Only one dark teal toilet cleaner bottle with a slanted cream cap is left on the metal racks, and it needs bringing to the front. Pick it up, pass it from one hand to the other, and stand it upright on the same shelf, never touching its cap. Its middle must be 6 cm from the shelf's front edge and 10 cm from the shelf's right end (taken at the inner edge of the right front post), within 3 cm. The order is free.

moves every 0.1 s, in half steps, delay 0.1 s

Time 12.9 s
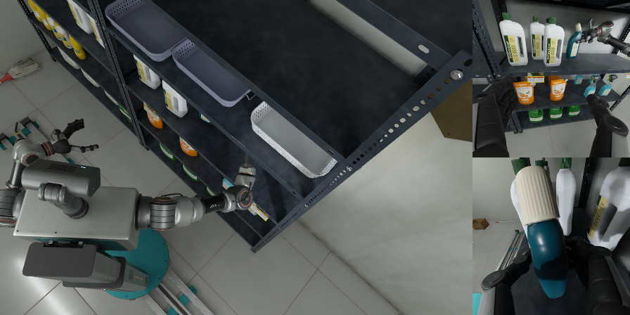C564 R505825464430538561565499576044t500464645i523522646m500526646r477528646e540832354 L373825421578526557559500419118t500568645i523433646m500433646r477433646e289867339

R425500425500502502500 L538498518500496500500
R423498427500502502500 L538498516500496500500e542512531
R417496436500504502500 L536496516500496500500e544512531
R410494445500504502500 L536496518500496500500
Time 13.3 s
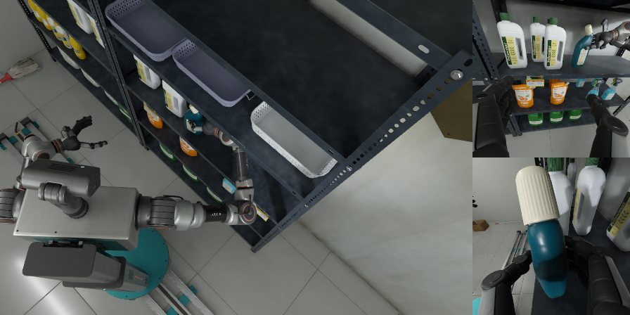C564 R486825446433538564569500573044t500464645i523522646m500526646r477528646e544833335 L382824425576526559561500421118t500568645i523433646m500433646r477433646e299870348

R403492460500506500500 L537498520500496500500
R400490478500506500500e499496520 L538498518500496500500
R397488496502506502500e486510550 L536498518500496500500
R395486507502506502500e472522572 L534498518500496500500
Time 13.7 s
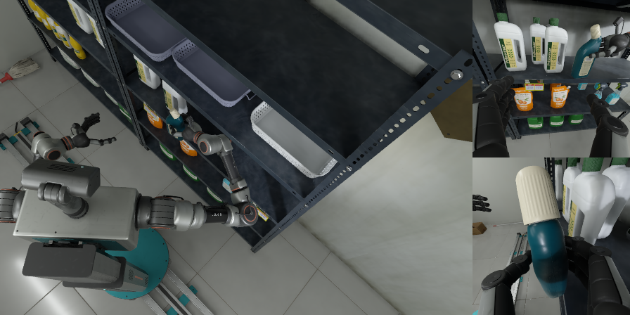C564 R463824441436538567572500569044t500464645i523522647m500526646r477528646e544833338 L391824430575526562564500423118t500568645i523433646m500433646r477433646e308871355

R396486518500506500500e455534588 L530500517
R397486524500508500500e438540597 L526500516500498500500
R397484526500508500500e425542599 L522502514500496500500
R397482524500508500500e415538598 L520502511
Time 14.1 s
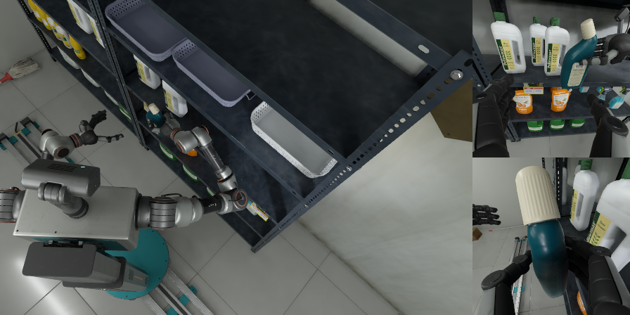C564 R444822445440538570576500565044t500464645i523522647m500526646r477528646e536839353 L396824433573526563565500424118t500568645i523433646m500433646r477433646e313871358

R405484523500508500500e415532588 L516502511
R416486521500506500500 L511502508
R439490514 L509500506
R462492508502502500500 L506500503500498500500
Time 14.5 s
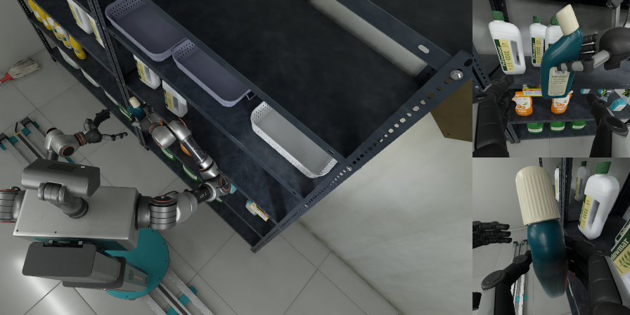C564 R424819449443538573579500561044t500464645i523522647m500526646r477528646e517846372 L399824436573526564566500425118t500569645i523433646m500433646r477433646e317872360

R481494503
L502500498
hold
hold
